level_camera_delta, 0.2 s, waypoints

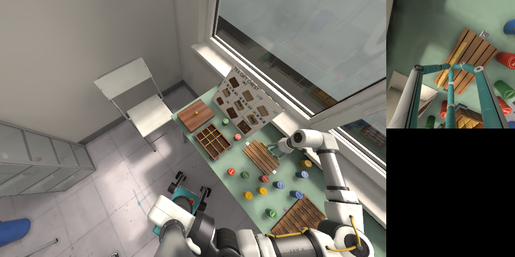R 495 840 165, 0 100 0, -79 0 -61, 0, tips 0 -7 198, 3 3 199, -4 3 199. Base. Camera 903, -1 93 36, 100 1 0

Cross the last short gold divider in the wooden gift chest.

R450456506500471500538t500524489i471482483m529482483 B500500500
